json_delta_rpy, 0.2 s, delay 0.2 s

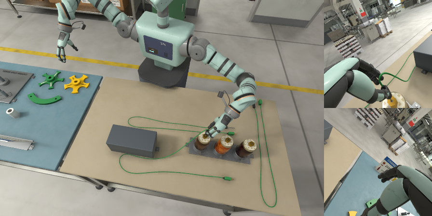R 420 -359 317, 0 0 -100, 100 0 0, 81, tips 13 -10 103, 18 89 104, 3 90 105. L 473 438 225, 10 -37 -92, -99 -2 -10, 21, tips 13 -23 105, 18 -56 105, 4 -56 105. Base. Camera 866 378 916, -50 -22 -84, -43 90 1

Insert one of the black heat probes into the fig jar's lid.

{"left": {"position": {"x": -0.1, "y": -0.5, "z": 0.7}, "rotation": {"roll": 8.4, "pitch": 1.8, "yaw": -2.1}}}
